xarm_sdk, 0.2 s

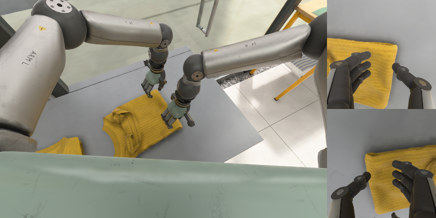R 397 -32 84, -7 14 -99, -55 82 15, 45, tips 0 -32 145, 23 30 147, 0 30 147, -23 31 147. L 558 73 79, -6 12 -99, 55 -83 -13, 45, tips 0 32 145, 23 -30 147, 0 -30 147, -23 -31 147. Base. Head 3 62. Camera 121 3 708, 47 2 -88, 5 -100 0
right.set_servo_cartesian([396.9, -32.5, 84.2, 171.4, 1.0, -146.3])
right.set_gripper_position(301)
right.move_thumb(0.0, -31.9, 145.1)
right.move_index(23.0, 30.4, 146.6)
right.move_middle(0.0, 30.4, 146.7)
right.move_ring(-23.0, 30.6, 146.8)
left.set_servo_cartesian([558.4, 73.1, 79.2, -172.6, -0.9, 33.5])
left.set_gripper_position(300)
left.move_thumb(0.0, 31.8, 145.4)
left.move_index(23.0, -30.4, 146.7)
left.move_middle(0.0, -30.4, 146.8)
left.move_ring(-23.0, -30.5, 146.8)
base.move(0.0, 0.0, 0.0)
head.move(3.0, 62.0)

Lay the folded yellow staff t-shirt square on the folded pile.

right.set_servo_cartesian([407.9, -48.7, 79.4, 172.4, 0.9, -146.8])
right.set_gripper_position(304)
right.move_thumb(0.0, -32.2, 145.1)
right.move_index(23.0, 30.6, 146.6)
right.move_middle(0.0, 30.6, 146.7)
right.move_ring(-23.0, 30.9, 146.8)
left.set_servo_cartesian([568.7, 55.7, 74.3, -173.2, -1.1, 33.5])
left.set_gripper_position(303)
left.move_thumb(0.0, 31.7, 145.4)
left.move_index(23.0, -30.6, 146.6)
left.move_middle(0.0, -30.6, 146.8)
left.move_ring(-23.0, -30.7, 146.8)
base.move(0.1, 0.0, 0.0)
